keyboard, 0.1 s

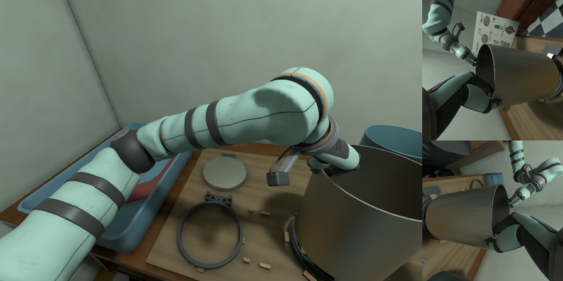R 384 242 185, 14 86 49, -96 0 27, 0, tips 14 35 104, 17 44 105, 5 45 105. L 203 241 236, 14 86 49, -96 0 27, 0, tips 14 -34 103, 19 -43 106, 4 -44 105. Base. Camera 1334, -3 56 83, 100 5 0

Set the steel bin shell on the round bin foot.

R> f5 s1 L> f5
